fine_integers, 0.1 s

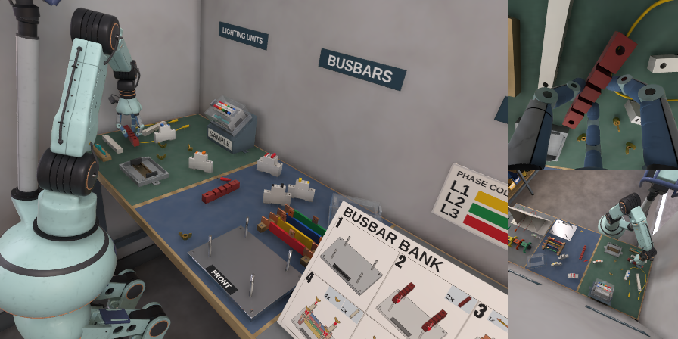R 284 346 54, 1 1 -100, 99 -16 1, 32, tips 0 -20 150, 23 13 146, -23 13 147. Base. Camera -229 -891 654, 61 62 -50, 74 -66 9
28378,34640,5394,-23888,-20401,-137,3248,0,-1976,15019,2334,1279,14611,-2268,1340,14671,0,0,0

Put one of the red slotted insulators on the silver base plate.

28423,33748,9140,-24208,-20019,-158,1782,0,-893,14637,2122,546,14457,-2065,556,14488,0,0,0
